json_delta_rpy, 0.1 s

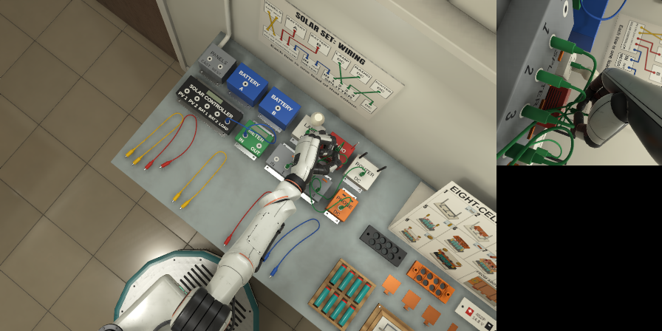R 833 80 98, 80 -49 -35, 53 85 3, 0, tips 24 53 155, 26 77 157, 9 64 89, -14 61 79, -31 59 72. Base. Camera 441 90 1404, 12 11 -99, 72 -70 1

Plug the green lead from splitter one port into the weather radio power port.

{"arm": {"position": {"x": -0.1, "y": -0.4, "z": -1.5}}}
